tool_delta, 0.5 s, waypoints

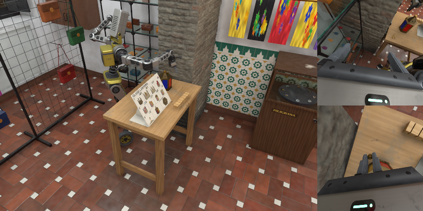R 169 1047 2004, 35 94 2, 7 0 -100, 14. L -386 817 2546, 76 63 -15, -26 9 -96, 110. Base. Camera 1223, 0 59 81, 100 1 0

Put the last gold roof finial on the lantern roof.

R373563403482499548486 L500500500 B500500500
